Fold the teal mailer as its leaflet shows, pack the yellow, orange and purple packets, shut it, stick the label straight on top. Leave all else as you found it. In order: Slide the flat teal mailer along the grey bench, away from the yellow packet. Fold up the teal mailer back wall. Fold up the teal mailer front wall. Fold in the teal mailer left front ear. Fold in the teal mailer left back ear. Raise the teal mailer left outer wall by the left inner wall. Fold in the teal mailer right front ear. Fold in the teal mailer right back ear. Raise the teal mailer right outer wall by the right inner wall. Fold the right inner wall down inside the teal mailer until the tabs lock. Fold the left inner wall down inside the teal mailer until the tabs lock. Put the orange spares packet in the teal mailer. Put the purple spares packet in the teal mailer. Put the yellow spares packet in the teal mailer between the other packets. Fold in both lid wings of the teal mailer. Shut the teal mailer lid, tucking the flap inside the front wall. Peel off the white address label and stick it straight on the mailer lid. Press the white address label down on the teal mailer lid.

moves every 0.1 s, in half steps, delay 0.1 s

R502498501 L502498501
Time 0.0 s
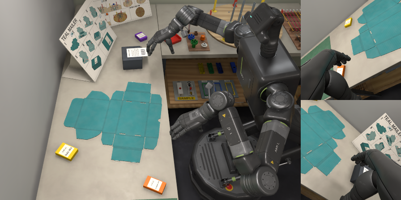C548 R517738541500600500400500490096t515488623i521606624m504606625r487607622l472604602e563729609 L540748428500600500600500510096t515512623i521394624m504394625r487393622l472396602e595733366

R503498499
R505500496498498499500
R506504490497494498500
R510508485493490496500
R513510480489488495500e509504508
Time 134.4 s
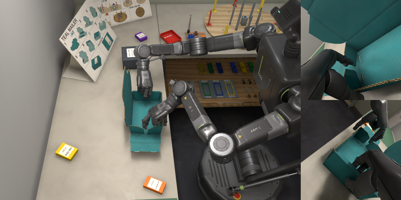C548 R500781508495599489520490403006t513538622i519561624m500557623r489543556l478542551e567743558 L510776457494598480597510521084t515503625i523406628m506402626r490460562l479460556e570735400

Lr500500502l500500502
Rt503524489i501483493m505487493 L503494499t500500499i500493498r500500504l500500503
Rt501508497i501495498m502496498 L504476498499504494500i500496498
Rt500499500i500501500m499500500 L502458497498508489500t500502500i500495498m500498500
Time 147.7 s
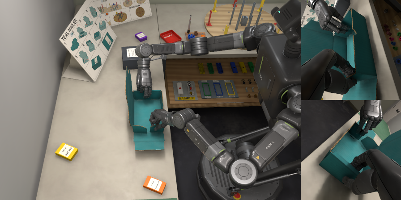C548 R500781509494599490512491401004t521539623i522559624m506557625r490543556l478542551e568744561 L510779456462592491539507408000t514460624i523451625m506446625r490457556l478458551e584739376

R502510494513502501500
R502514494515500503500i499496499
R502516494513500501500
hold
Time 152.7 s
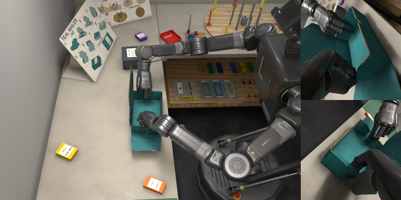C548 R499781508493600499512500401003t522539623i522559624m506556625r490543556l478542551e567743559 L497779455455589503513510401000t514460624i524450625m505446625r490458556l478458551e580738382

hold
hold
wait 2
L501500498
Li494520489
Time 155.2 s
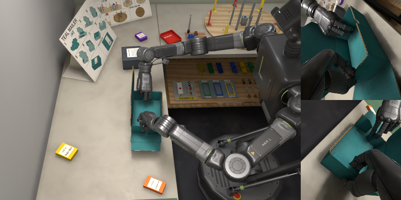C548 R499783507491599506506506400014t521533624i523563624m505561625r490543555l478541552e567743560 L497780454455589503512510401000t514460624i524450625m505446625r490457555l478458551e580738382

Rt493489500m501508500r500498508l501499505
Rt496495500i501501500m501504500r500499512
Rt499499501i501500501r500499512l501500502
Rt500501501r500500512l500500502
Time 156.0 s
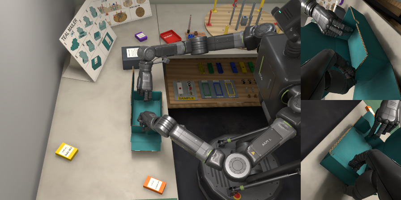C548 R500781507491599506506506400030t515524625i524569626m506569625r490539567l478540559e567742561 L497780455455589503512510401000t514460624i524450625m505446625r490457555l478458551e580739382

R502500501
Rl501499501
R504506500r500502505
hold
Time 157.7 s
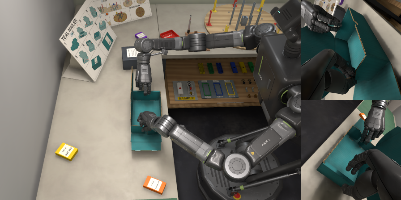C548 R500769509499600502506502400030t515524625i524569626m506569625r490540567l479539560e565736561 L497780454455589503512510401000t514460624i524451625m505446625r490457555l478458551e580738382

R501508520
R502516504498500499500
R502518501
R503524502 Li493522487
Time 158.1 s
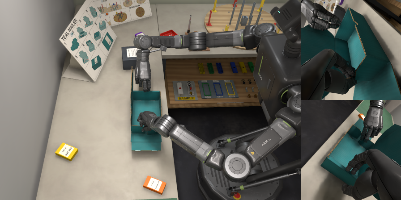C548 R499770513500600499505499400029t515524625i524568625m506569625r490540566l479539560e565737562 L497780454455589503513510401000t514460624i524451625m505446625r490457555l478458551e580738382

R502532504
R501540506i500503501
R502546508m500501501
R501546510i500505501
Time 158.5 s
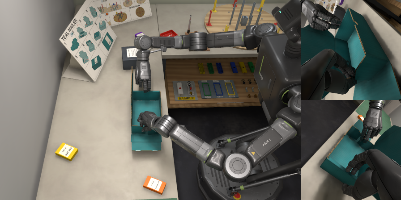C548 R499771512500600497506497400028t515524625i524566624m506568624r490540566l479539560e565737561 L497780454455589503512510401000t514460624i524451625m505446625r490457555l478458551e580738382

hold
R501528510i499506502m500502502
R501508510m500503503
R502488508i500507503
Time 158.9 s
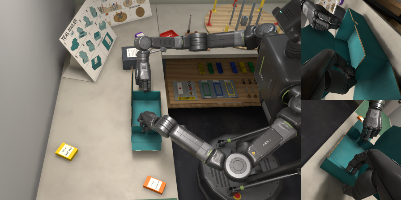C548 R499771512500600497506497400029t515524625i524568624m506569624r490540566l479539560e565737561 L497780454455589503512510401000t514460624i524451625m505446624r490457555l478458551e580739382

R501470506i500505502
R503468502i500499500
Ri500496499m500499499
hold
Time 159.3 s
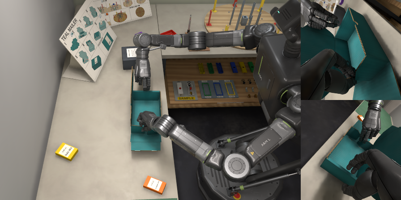C548 R499766513500600500505500400032t515524625i523572626m506571627r490540566l479539560e565735562 L496780455455589503513510401000t514460624i524451625m505446624r490457555l478458551e580738382

R503496499m500499499
hold
R501498487t500496500i500504500m500503500 Lt509462478i493523486
R503498454501502503500t500493500i500507500m500507500
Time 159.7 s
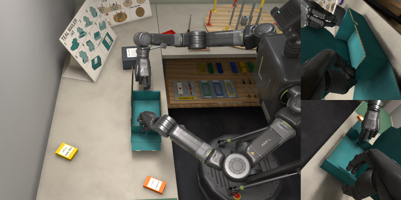C548 R499766513500600500505500400031t515524625i523570626m506570626r490540566l479539560e565735562 L497780455455589503512510401000t514460624i524451625m505446624r490457555l478458551e580738382

R505498422 Lt505476489i496514493m500511494
R505498408500504504500e488502459 Lt501496499i500503499m500502499
R505512415500504504500 Lt500501500i501500500m500499500
R505540437500504504500 Lt500501500i501499500m499498500
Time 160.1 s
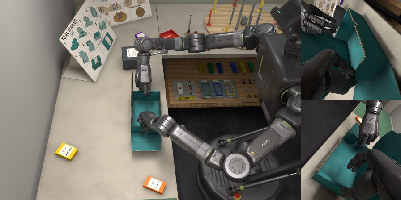C548 R500766498498600500503500400044t515518625i523577626m506577626r490540566l479539560e563736555 L497780454455589503513510401000t514462624i523450625m506446625r490457555l478458551e580738382

R504568460500504504500 Lt500501500i500498500m500498500
R502582482500504504500 Lt500502500i500498500m500498500
R503578492 L502490501t501507500i501489500m500493500r500502502l500501502
R503560499 L502470501m500494500r500501504l500501503
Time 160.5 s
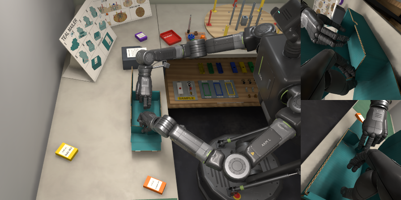C548 R500780491496600500501500400044t515517625i523577626m506577626r490540566l479539560e565744551 L497780454455589503513510401004t514464624i523447625m505443625r490457555l478458551e580738382

R502538501 L502450501t501504500i500492500m501496500r500502507l501503504e493474493
R502528501 L503442499l501501505
R504522500 L502446489504498500500r500501503
R503522502 L503456466518492497500t500499500r500500502l500500503
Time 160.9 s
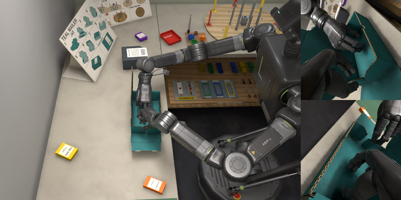C548 R500786490495600500501500400045t515517625i523576625m506577626r490540566l479539560e566746551 L497771454455589503513510401016t515469624i524438625m506438625r490459562l479461556e579733380

Rt500501500 L503470443530488493500r500500502
Ri501501500 L507486431534486491500r500500502l500500502
L510494428536486492500r500500502
L512502429536486492500
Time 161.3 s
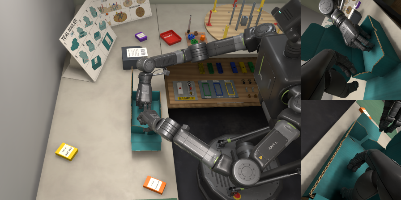C548 R500786490495600500501500400045t515516624i524575625m506577626r490540566l479539560e566745550 L498765444458589517521528407016t515469624i524438625m506438625r490459565l478461559e588737371

R504522505500500500500t499503500 L514506430534486491500r500501501
Ri500502501 L514510430534486491500
L514514430534486491500e551526476
Ri500502501 L514518430536488492500e548528481
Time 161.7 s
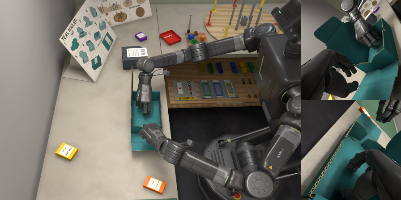C548 R500786490494600500500500400045t515516624i524575625m506577626r490540566l479539560e566746550 L501767430460585535532549419016t515468624i524438625m506438625r490460566l478461559e599743365

Rt499504500 L514518430535486494500
Ri500503501 L515520431534486491500
L514516445529488492500
L508510469517494496500
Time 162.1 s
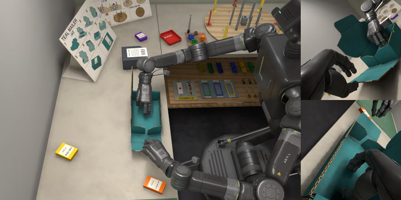C548 R500786490495600499501499400045t515516625i524575625m506577626r490540566l479539560e566746550 L504770416460576551542565436016t515468624i524438625m506438625r490460566l478461559e607749363

hold
Rt499505500 L498498503
Rt499505499i501504500
hold
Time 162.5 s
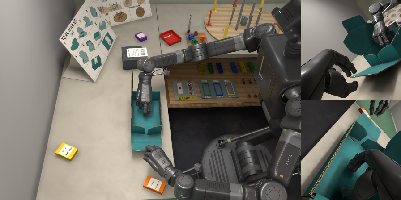C548 R500786490495600499501499400045t515516625i523576626m506577626r490540566l479539560e566746550 L505771414460574554544567440016t515468624i524438625m506438625r490460566l478461559e608750364

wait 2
L498498503
Rt498505500
Ri500503501
hold
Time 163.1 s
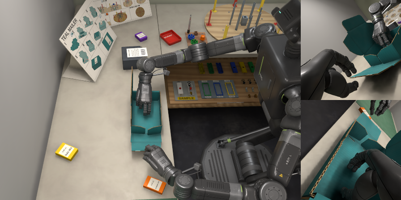C548 R500786490495600499500500400045t515517624i524576625m506577626r490540566l479539560e566746550 L505771414460574554544567440016t515468624i524438625m506438625r490460566l478461559e608750364

hold
Rt498506500 L499522502505500503500
L499544502510500506500
L501560503512498508500
L498552503512498508500t500501500i500499500m500499500
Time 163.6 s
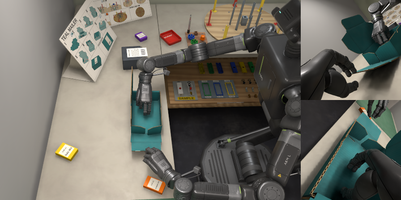C548 R500786491495600500500500400044t515517625i523576625m506577626r490540566l479539560e566746551 L505778415457570558541572444016t515468624i524438625m506438625r490460566l478461559e609756368

Ri501503501 L496540521510500506500
L492524538507502507500t500503500i500498500m500497500e491522530
L493504541504502505500i500498500
Ri501504501 L496492533501504503500t500503500i501495501m500497501
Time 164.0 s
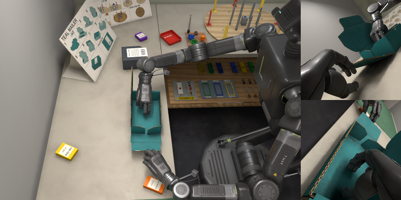C548 R500786490494600499501499400042t513519624i524574625m506577626r490540566l479539560e566745550 L504783419454564562538577448018t515471624i523440624m506436625r490460566l478461559e608761373

Rt501503500i501506501 L499488531t500503500i501492501m500497500
L500488526i501490501m500498500
Ri501508501 L502486523497502501500t501503500i501489501m500497500
Rt503501500i500508501 L501486520496502502500i502491501
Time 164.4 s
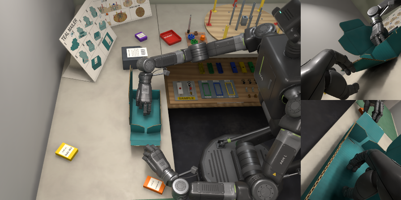C548 R500786490494600499501499400040t513521624i524575625m506577626r490540566l479539560e566745550 L503780422455563563536577448027t515474624i523431625m506433625r490460566l478461559e607761373

Rt503500500 L501486517t500504500i502491500m500496500
Rt503499500 L500488514497504501500t500503500
Rt503498500 L501484510t500505500i500494500m500495500
Rt503497501 L501484510499504502500i499501500m500497500
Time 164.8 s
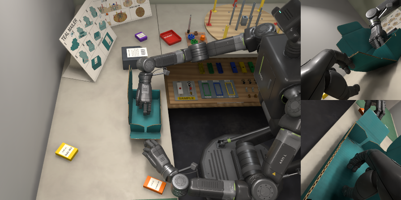C548 R500786490494600498501498400040t513521624i524577626m506577626r490540566l479539560e566746550 L504777425455564563534577446037t515478624i525423625m506428625r490460566l478461559e607760373

Rt504496501 L501484510t500505500i499500500m500495500
Rt504495501 L501484513497504501500i499501500m500497500
L498478525497510498500t500505500i500498500m500495500
Rt505494501 L496470543497518498500t500503500m500498500
